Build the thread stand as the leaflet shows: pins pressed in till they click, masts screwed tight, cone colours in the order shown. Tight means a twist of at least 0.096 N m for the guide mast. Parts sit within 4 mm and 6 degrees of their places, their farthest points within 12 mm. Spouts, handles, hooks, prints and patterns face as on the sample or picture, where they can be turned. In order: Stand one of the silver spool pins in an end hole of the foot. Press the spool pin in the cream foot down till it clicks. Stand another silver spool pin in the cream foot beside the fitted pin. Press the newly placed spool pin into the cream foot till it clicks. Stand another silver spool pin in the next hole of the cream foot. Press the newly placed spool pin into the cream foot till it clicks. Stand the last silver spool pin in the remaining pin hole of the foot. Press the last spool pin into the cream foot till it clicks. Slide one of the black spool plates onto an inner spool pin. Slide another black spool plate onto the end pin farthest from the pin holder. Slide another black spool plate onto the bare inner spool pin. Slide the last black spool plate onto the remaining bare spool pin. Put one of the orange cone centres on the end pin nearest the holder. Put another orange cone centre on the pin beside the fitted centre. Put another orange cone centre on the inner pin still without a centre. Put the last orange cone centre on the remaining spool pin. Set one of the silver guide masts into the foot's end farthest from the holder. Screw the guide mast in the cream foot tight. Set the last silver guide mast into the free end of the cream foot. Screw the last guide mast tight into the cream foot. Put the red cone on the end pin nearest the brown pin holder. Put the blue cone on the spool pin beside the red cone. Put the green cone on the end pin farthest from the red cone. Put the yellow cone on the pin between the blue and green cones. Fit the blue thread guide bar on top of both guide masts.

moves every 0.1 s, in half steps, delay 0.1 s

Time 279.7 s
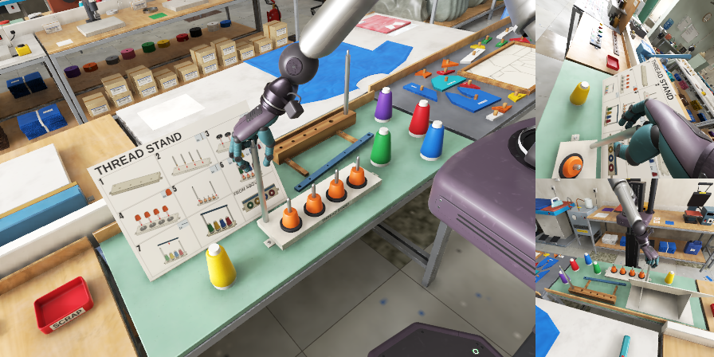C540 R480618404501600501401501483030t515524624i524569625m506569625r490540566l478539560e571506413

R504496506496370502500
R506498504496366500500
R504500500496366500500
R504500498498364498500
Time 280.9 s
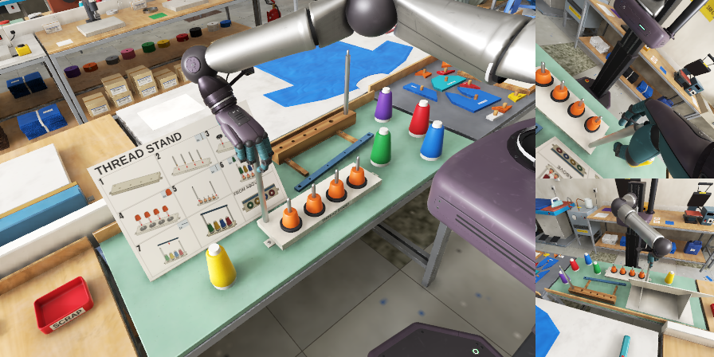C540 R480618405499600499573500432030t515524624i524569625m506569625r490540566l478539560e543547415

hold
hold
hold
Rt500503500i500497500m500497500
Rt500505500i500495500m500496500
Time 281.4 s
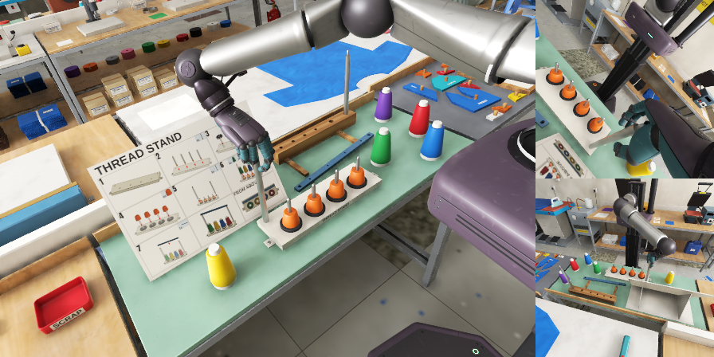C540 R480618405500600500579500438030t515524624i524569625m506569625r490540566l478539560e541546414

Ri500495500m500496500
Rt500504500i500495500m500495500
Rt500504500i500495500m500496500
Ri500495500m500495500
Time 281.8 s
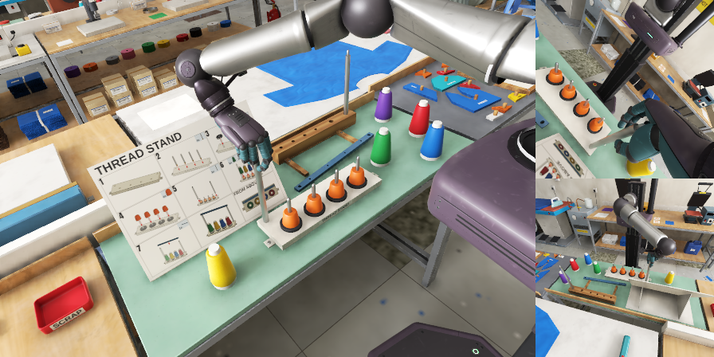C540 R480618405500600500578500438018t515530624i524563625m506564625r490540566l478539560e541546414

Rt500504500i500495500m500495500
Rt500504500i500495500m500495500
Rt500499500i500494500m500495500
Rt500499500i500499500m500495500
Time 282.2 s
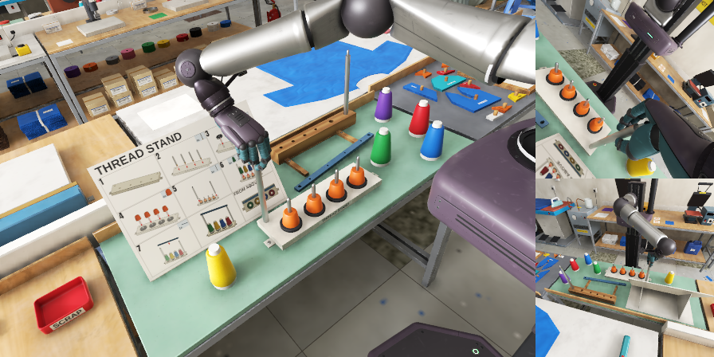C540 R480618405500600500578500438011t515533625i524558626m506558625r490540566l478539560e541546414

Rt500506499i499497499m500499499
R502498500t501514496i498495497m500497497r500500497l501501498
R502498500500502500500t501516495i498493497m500496497
R502498500500518500500t501513496r500500497l501501497
R504498498500540500500r500500497
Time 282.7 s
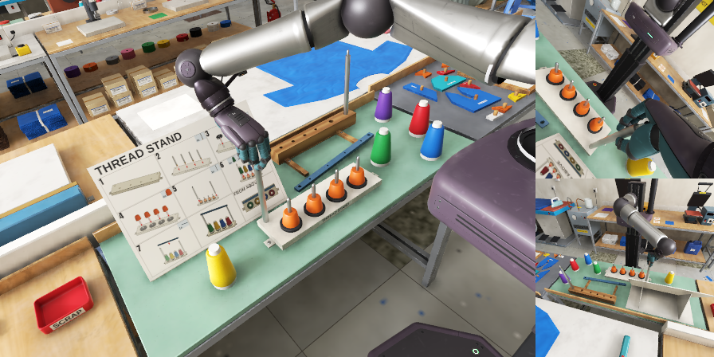C540 R480618405500600500578500438008t515534624i524557626m506557625r490540564l479540558e541546414

R504498498500574502500l501500498e546508539
R504498498500602502500r500500497l500500498
R504498500500622502500
R504498500500628500500t503513496m499494498r500501497l500500498
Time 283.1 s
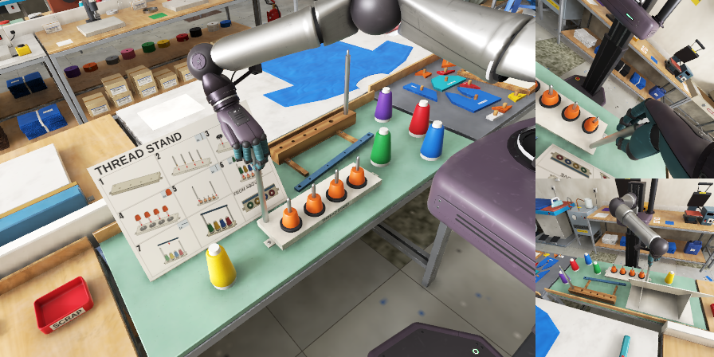C540 R480618405500600501551501414008t514534624i524557625m506557625r490540561l479540555e548547419

R502498498498630500500t503515495i498492497m499493497r500501497l500501498
R502498498498632502500t504517494i498491496m500492496l500501498e616456539
R502498498500632502500i498491497r500501498l500501498
R504498498500632502500t503517494l500501498
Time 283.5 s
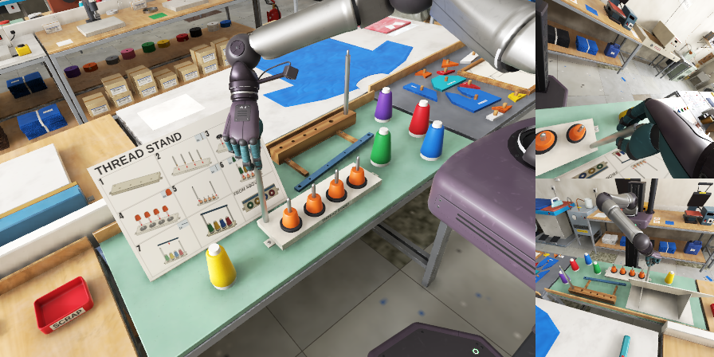C540 R480618405501600500476501403007t515534624i524557625m506557625r490541558l478541553e567541428

R504498498500630502500m499493497r500501499
R504498496500630502500
R502500496500620502500
R502500496500608500500r500501499
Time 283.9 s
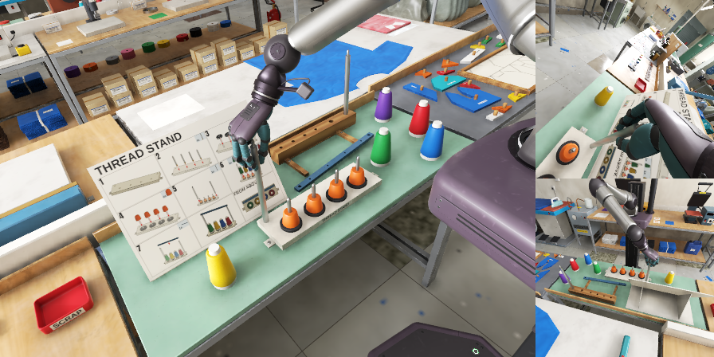C540 R480618405501600500414501449007t514535624i524557626m506557625r490542556l478542551e578523425

R502500496500596500500
R502500498502586500500
R502498498502578500500
R502498498504574500500
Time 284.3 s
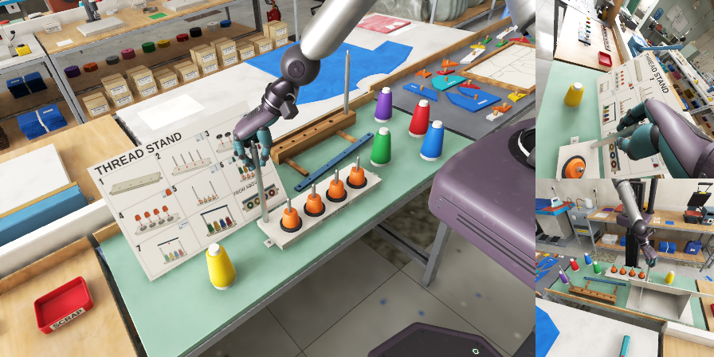C540 R480619404501600498400501508007t514535624i524556625m505557625r490543556l478542551e564498402

R502498500502572500500
R502498500502570498500
R502498500502570498500
R502498498502570498500
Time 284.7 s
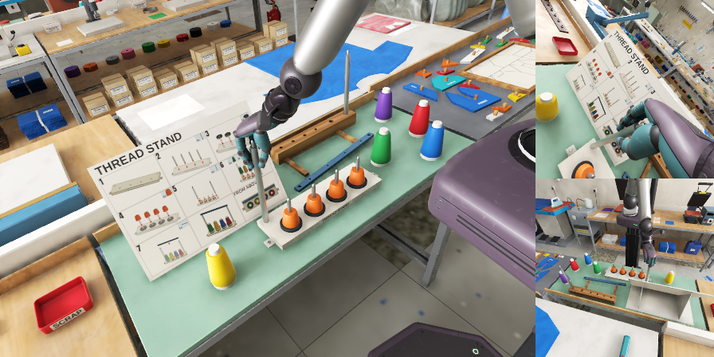C540 R480619405500600498413501550007t514535624i524556626m505557625r490543556l478542551e546491373

R502500498502572498500
R502498498502574498500
R502498498502576498500e439604300
R502498498502584498500e447630313
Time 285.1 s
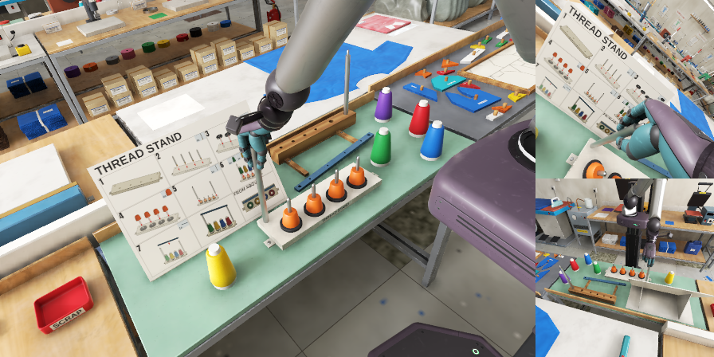C540 R480619405500600498443501582007t515535624i524557626m505556625r490543556l478542551e533498342

R500498498502600498500
R500496498502616498500
R500496498502626498500
R500498498502630498500
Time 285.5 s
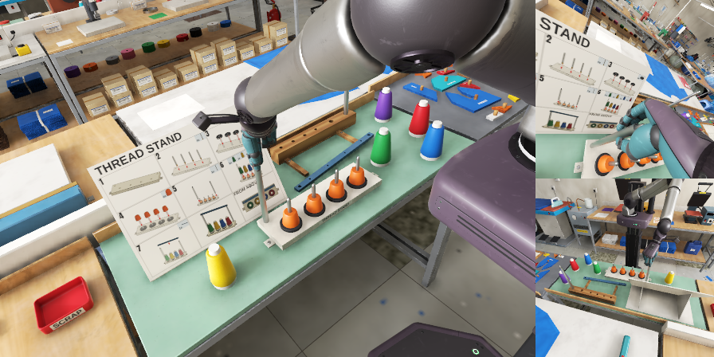C540 R480618405499600498496502600007t515535624i524557626m505556625r490543556l478542551e525522313

R500498498502632496500
R502498498500632496500
R502498498500632498500t505517494i498491496
R504498498498622498500
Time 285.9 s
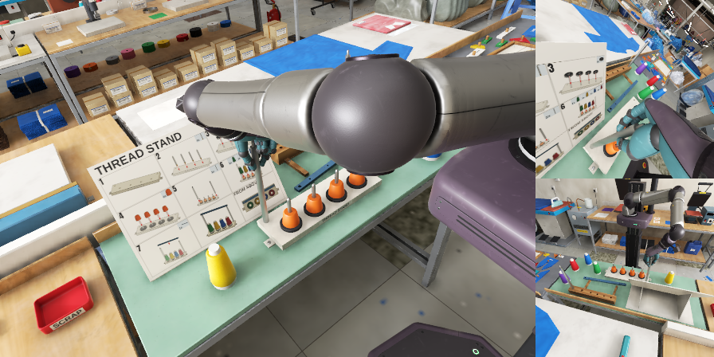C540 R480619405499600500568501573007t513535624i524556625m505557625r490543556l478542551e517541316

R504496496498602498500
R504496496496574498500t511516495i498493498m500491496e482520579
R504496496498542498500
Rt514516495
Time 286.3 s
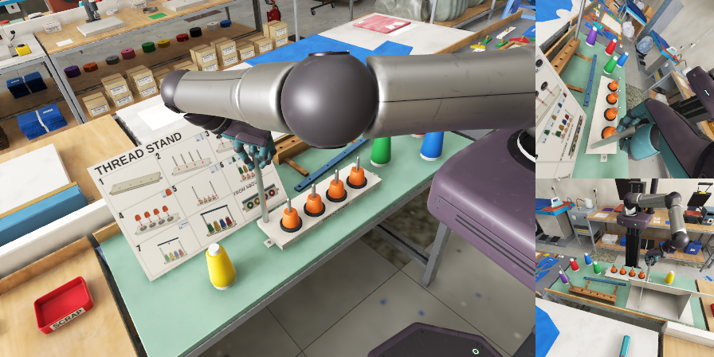C540 R480619405499600501598500518006t509536623i524554625m506558625r490543556l478542551e511545333

hold
hold
R504496494t509515495i499496498m500491496
Rt497505498i500499499m500496498
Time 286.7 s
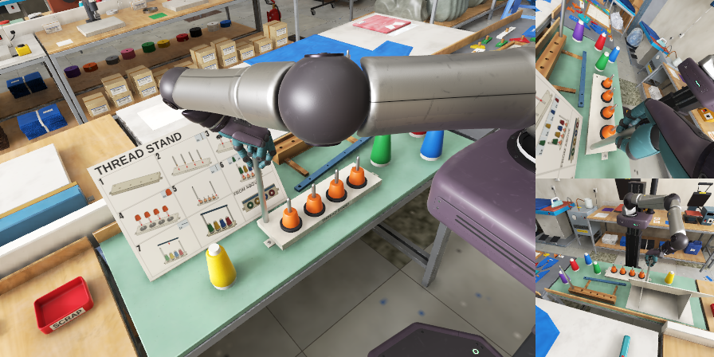C540 R480619405500600501600500510005t519536624i523553625m506558625r490543556l478542551e511547336

R500494492t491495501i501502500m500501500
R500494492498496500500t491493501i500504501m500504500
R500494492500482500500t491492501i500506501m500506501
R502498494502462502500t494487500i501515501m500513500r500500503l500499503
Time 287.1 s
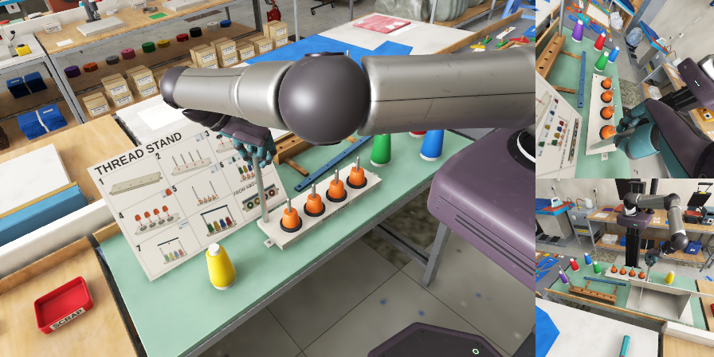C540 R480618405500600501600500510009t518533624i524555625m506560626r490543556l478542551e511546336

R502500494510438505500t498489500i501517500m500510500r500499504
R504500494520420507500t501494500i500513500r500498507l501498506
R506498494529414514500t502500500i499504500m500501500l500499503e548496359
R510496495535416522500i499499500r500500504l500500503
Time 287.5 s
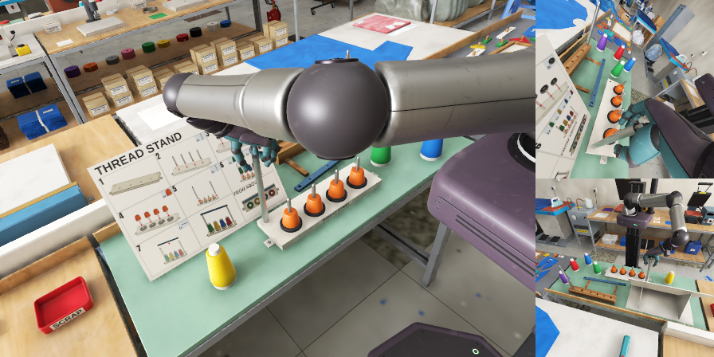C540 R480619405497600505592501540035t513522624i524572625m506571626r490541560l478540554e514544324

R510496495538424532500r500500502l500500502
R512496495538430540500r500500502
R512498495537440546500
R514498497535448552500r500500502l501500501
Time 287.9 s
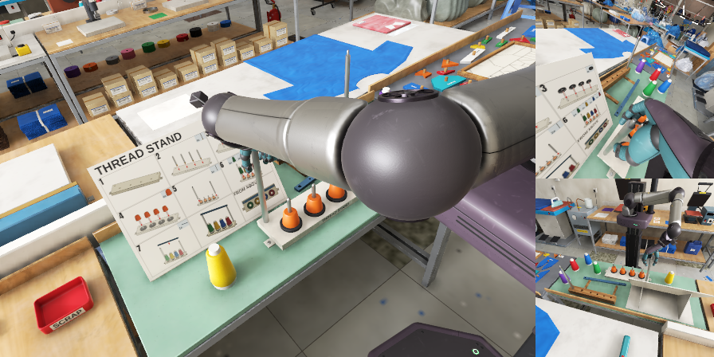C540 R480618404475595519563502577033t515523624i523571625m506571626r490541564l478540558e524542301

R514500499533458554500r500499501
R514500503529468554500
R514502503525474553500l500499501e481404585
R512502503523476557500e464428604
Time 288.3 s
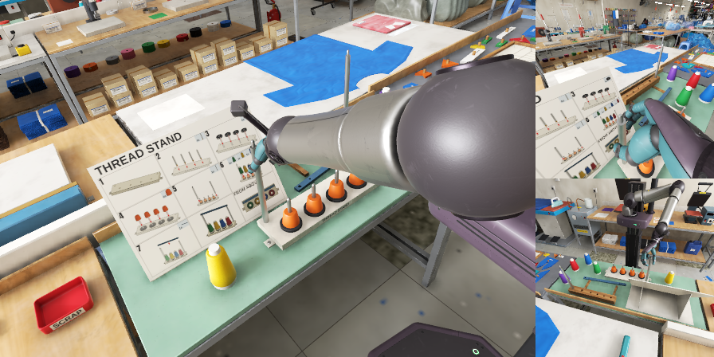C540 R481618404442577524539500592033t515523624i523571625m506571626r490540566l479540559e530533297

R508502498522476563500e455486588
R506502496520478569500e449552555
R506504494518482571500
R506506498516486573500
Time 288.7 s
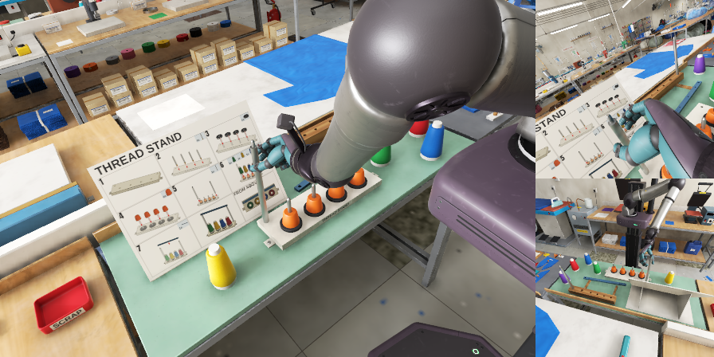C540 R481618405416548523526499596033t515523624i523571625m506571626r490540566l479539560e523527312

R506506498514490567500
R506506500511494557500e477604509
R504502500508498539500
R504500500505500522500
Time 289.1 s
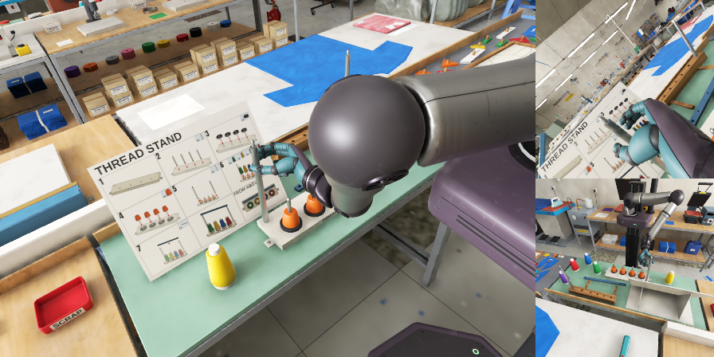C540 R481618404402510520520500598033t515523624i523571625m506571626r490540566l479539560e517546314

hold
hold
hold
Rt500505500i500495500m500495500
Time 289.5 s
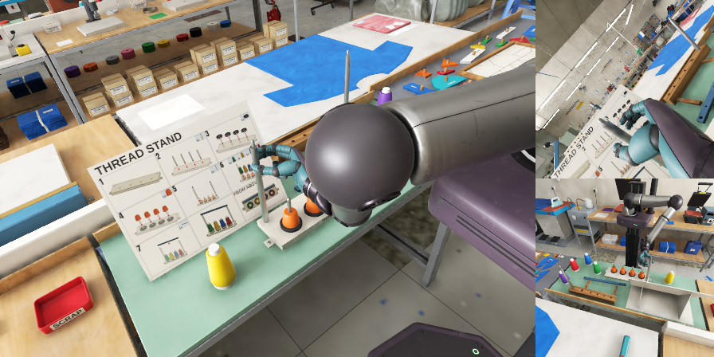C540 R482617404402500520520500598033t515523624i523571625m506571626r490540566l479539560e516551315

Rm500494500
Rt500505500i500495500m500494500
Rt500505500i500495500m500494500
Rt500504500i500495500m500494500
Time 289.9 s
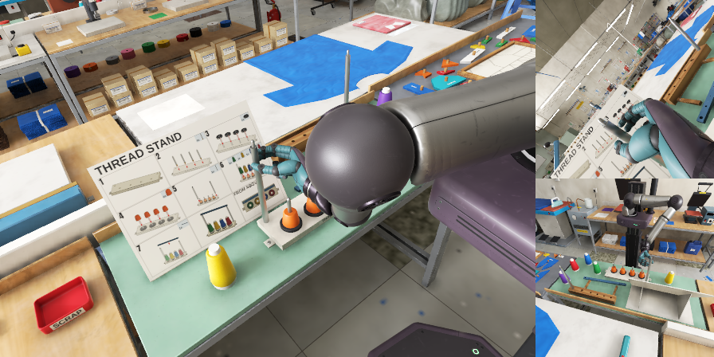C540 R482617404402500520520500598022t515528624i523566625m506564626r490540566l479539560e516551315

Rt500504500i500495500m500494500
Rt500504500i500495500m500499500
Rt500505500i500494500m500500499
Rt501505498i500497499m500495498
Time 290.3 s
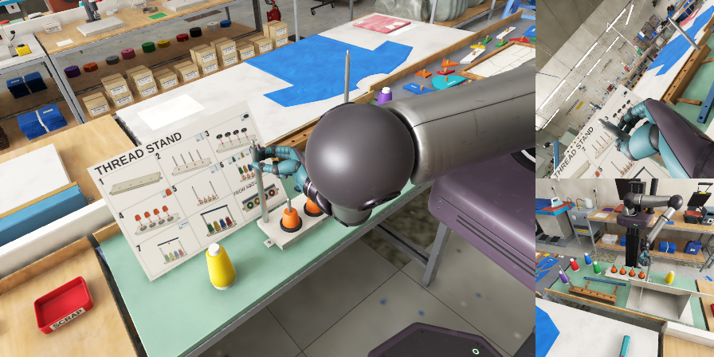C540 R482617404402500520520500598014t515532625i524561626m506561626r490540566l479539560e516551315

Rt502517493i498492496m500489495r500501498l500501498
Rt503528488i497486494m499484493r500500497l501500497
Rt504530486i497484493m499483491l501501497
Rm499483492r500500497l501501497
Rt504529487r500500497
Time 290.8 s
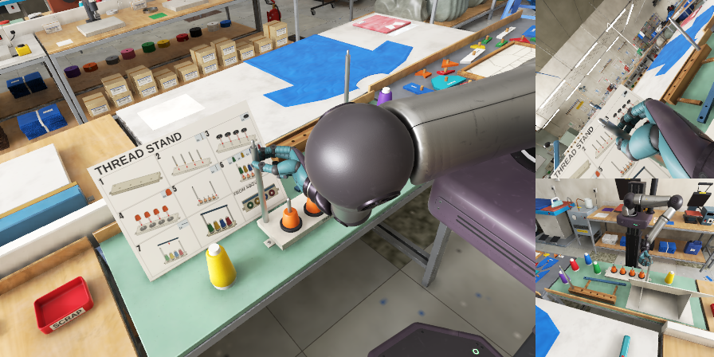C540 R481617404402500520520500598010t515534624i523559625m506559625r490540563l479539557e516551315

Rl500500498
Rr500500497l500500498
hold
Rr500501497l500501498
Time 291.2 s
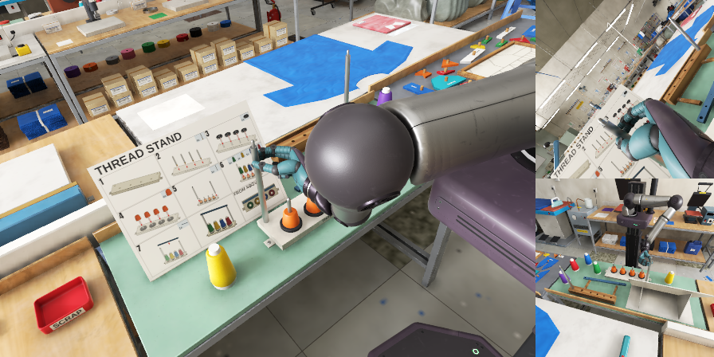C540 R481617404402500520520500598010t515535624i523559625m508559625r491540560l479540554e516551315

R502498498
R502498496500510500500
R500498494500524500500r499501499l500501499
R500498492500540500500
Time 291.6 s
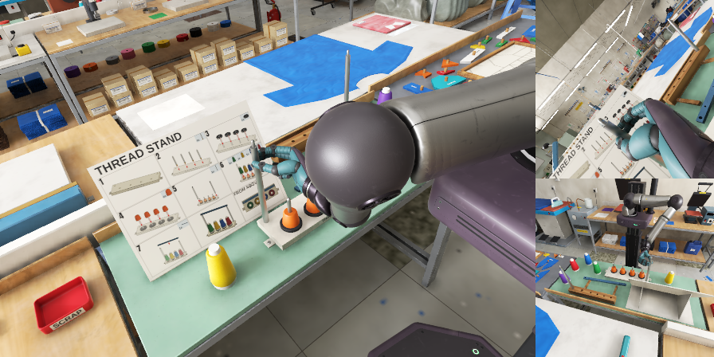C540 R481617404403500523523500597010t515535624i523559625m508559626r491541557l479541552e516551315

R499498490500552500500
R497498490500560500500r500501499l500500499
R497498490500562500500
R497498490500562502500t503527488m497481490r500501499
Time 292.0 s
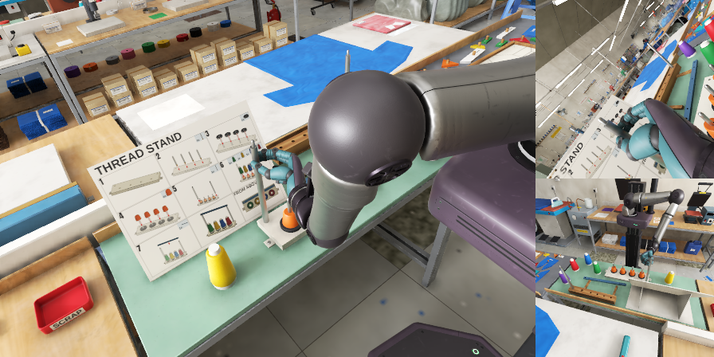C540 R481617404414500551551500586010t515536623i524561625m508560626r490542556l478542551e517543315

R496498492500562500500e490490533
R496500494500556500500
R496502496498548500500
R498502498498530500500
